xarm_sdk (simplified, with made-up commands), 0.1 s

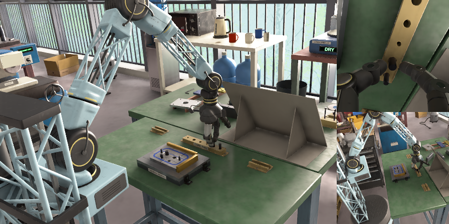R 671 -169 54, 4 0 -100, 99 13 4, 21, tips 0 -22 176, 30 120 161, 0 21 178, -30 124 158. Camera -524 -843 767, 74 56 -38, 57 -82 -9
arm.set_servo_cartesian([671.0, -168.7, 54.2, 177.9, 0.2, 97.2])
arm.set_gripper_position(115)
arm.move_thumb(0.0, -22.4, 176.0)
arm.move_index(30.3, 120.4, 160.8)
arm.move_middle(0.0, 21.5, 177.7)
arm.move_ring(-30.3, 124.0, 157.5)

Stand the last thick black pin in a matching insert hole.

arm.set_servo_cartesian([671.0, -168.6, 54.0, 177.9, 0.2, 97.2])
arm.set_gripper_position(71)
arm.move_thumb(0.0, -17.4, 176.0)
arm.move_index(30.3, 124.4, 156.9)
arm.move_middle(0.0, 18.3, 177.7)
arm.move_ring(-30.3, 124.0, 157.9)
